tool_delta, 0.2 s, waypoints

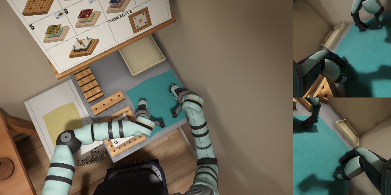R 141 1134 272, 0 100 0, -43 0 90, 29, tips 12 19 105, 18 60 105, 4 60 105. L -2 1134 204, 1 100 1, 15 1 -99, 28, tips 13 -18 104, 18 -59 106, 4 -60 105. Base. Camera 1147, 1 97 22, 100 -1 0

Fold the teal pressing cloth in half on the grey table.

R500500502500500500487t501507500i500493500m500494500 L500500503502499500486t500495500i500510499m500508500 B500500500
